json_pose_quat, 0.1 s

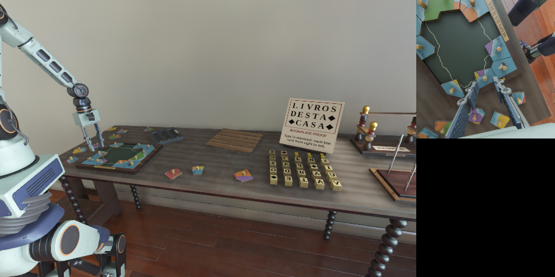R 404 -76 71, 0 1 -100, -83 56 0, 41. Base. Camera -556 -602 488, 91 -5 -42, -9 -99 -7
{"arm": {"position": [0.404, -0.076, 0.071], "rotation": [0.002, -0.470, 0.883, 0.002], "gripper": 0.041}, "base": [0.000, 0.000, 0.000]}

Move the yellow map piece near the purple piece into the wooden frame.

{"arm": {"position": [0.419, -0.051, 0.083], "rotation": [0.002, -0.523, 0.853, 0.002], "gripper": 0.070}}
